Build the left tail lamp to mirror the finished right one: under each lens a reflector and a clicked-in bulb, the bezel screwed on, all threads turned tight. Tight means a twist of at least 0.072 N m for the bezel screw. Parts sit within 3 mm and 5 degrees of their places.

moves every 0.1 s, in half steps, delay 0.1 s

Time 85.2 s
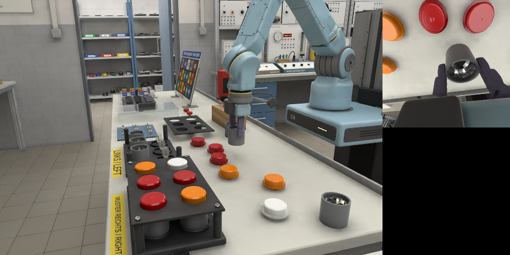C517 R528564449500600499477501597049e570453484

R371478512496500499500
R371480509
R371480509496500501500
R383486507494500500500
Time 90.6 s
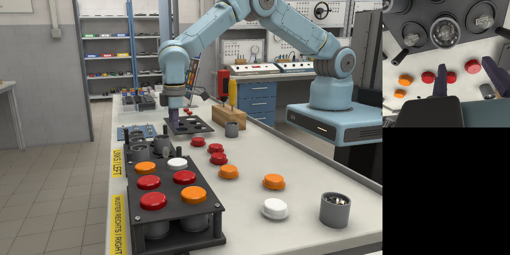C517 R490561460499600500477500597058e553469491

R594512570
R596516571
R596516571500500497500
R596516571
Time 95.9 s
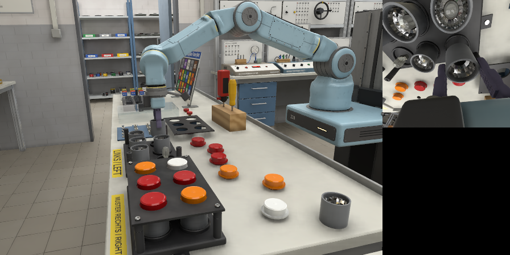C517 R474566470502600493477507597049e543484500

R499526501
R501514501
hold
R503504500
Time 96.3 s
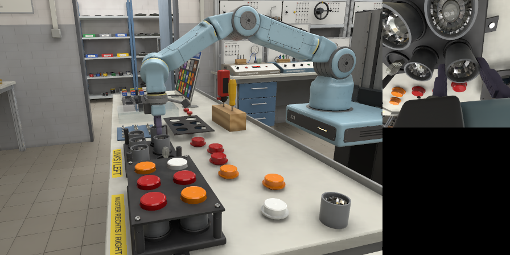C517 R474570470502600493477507597049e542486500

R500506497
R500506494
R501506493
R506506494500500500500
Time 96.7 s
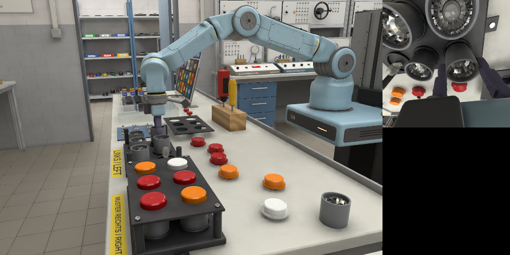C517 R473570470502600494477506597049e542486499

R503500494500500500500
R499500493501500499500
R499502496503500500500
R500502497504500501500
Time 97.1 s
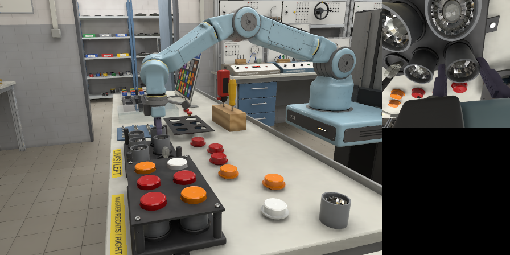C517 R473571470502600496478504597049e542487498

R501502499
hold
hold
R501506499501500501500
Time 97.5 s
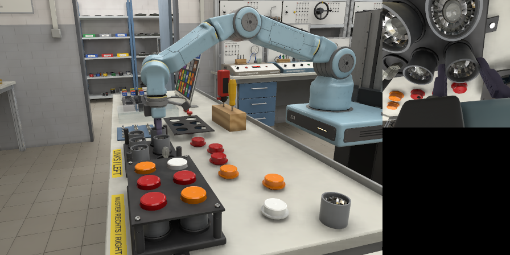C517 R474571470501600498477502597049e543487497

R501514499504500501500
hold
hold
hold
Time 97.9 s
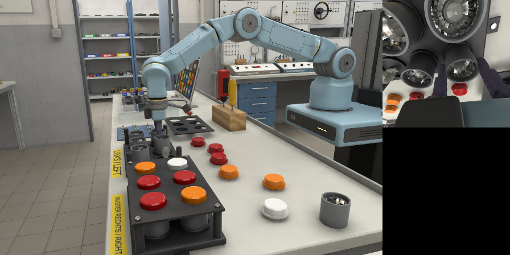C517 R474573470500600500477500597049e543488496

R500502500500500500510
R500502500500500500509
hold
hold
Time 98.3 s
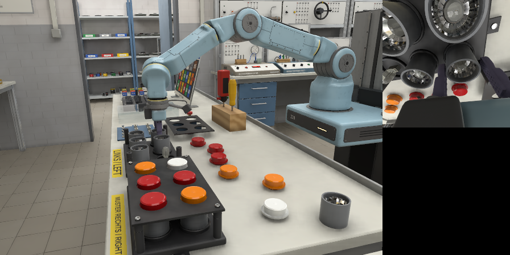C517 R474573469500600500477500597058e543488496

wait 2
R501498499
R500494497
R500478497
R503460494
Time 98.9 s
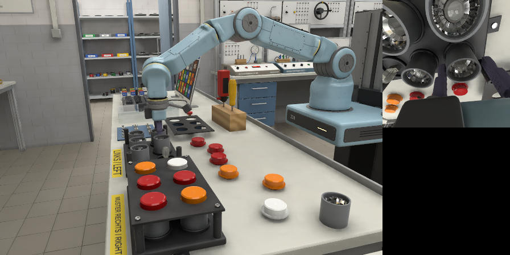C517 R474572469500600500477500597058e543487496

R521448476
R541450451
R563464424
R577482410
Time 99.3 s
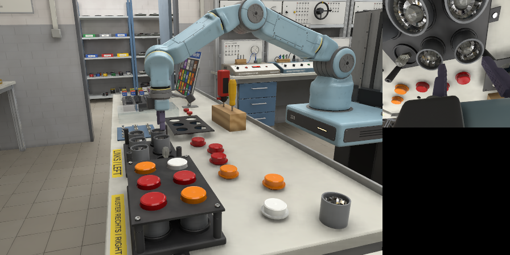C517 R478563464500600500477500597058e547479493

R585494401
R587500400
R587506397
R585508399
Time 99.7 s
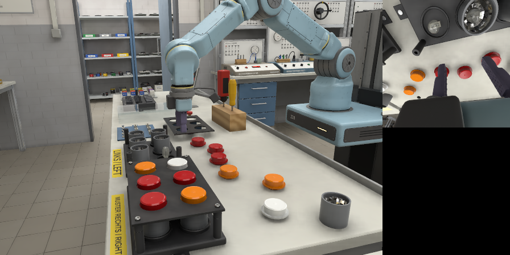C517 R496561443500600500477500597058e556471482

R585508401
R587508400
R585508399
R585510399e540510446
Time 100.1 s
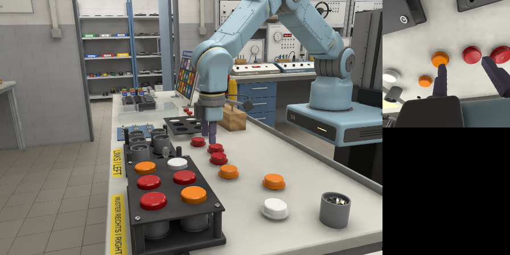C517 R518563419500600500477500597058e569470466

R585508401
R585508401
R587508400
R585508399
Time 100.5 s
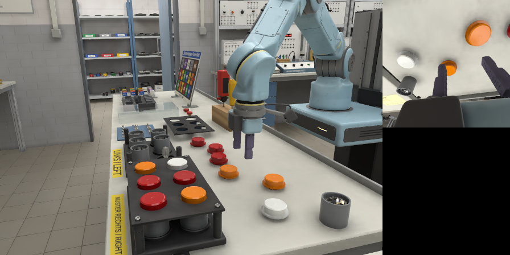C517 R536564398500600500477500597058e578474454

R587510400
R587510400
R585510401
R582508404
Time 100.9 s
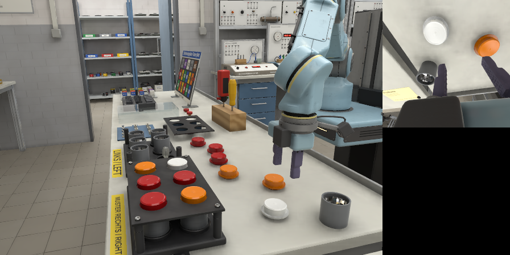C517 R553566379500600501477500597058e587480444

R567506423
R546504446499498501500
R521504473
R509502492
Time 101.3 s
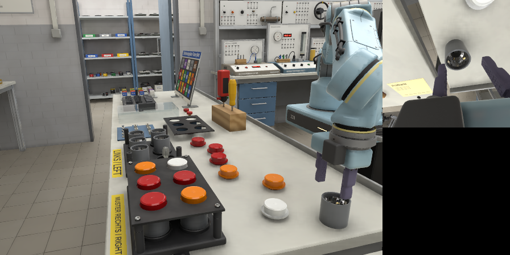C517 R568567362500600500477499597058e597493434

hold
hold
R499508504
R497516508
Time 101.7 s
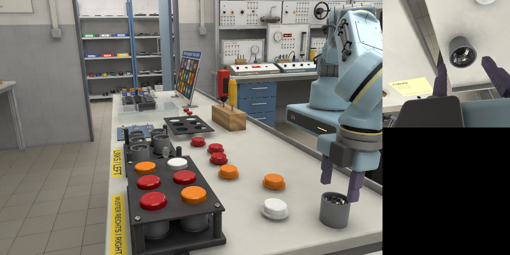C517 R568568361500600500477500597058e597493434

R499532507
R499542501
R500536500
R500516500
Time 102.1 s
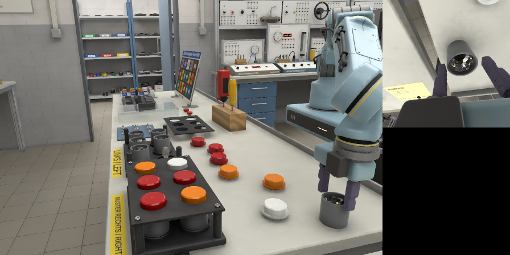C517 R568575362500600500477500597058e596496433

R501504501
hold
hold
hold
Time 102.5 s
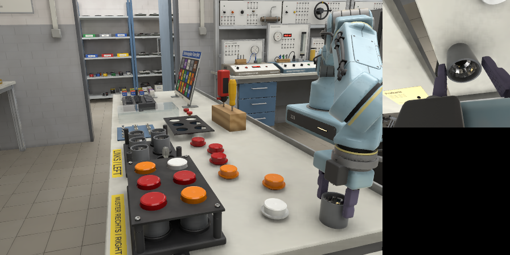C517 R568576363500600500477500597058e596496433

R500500500499500499485
hold
hold
hold
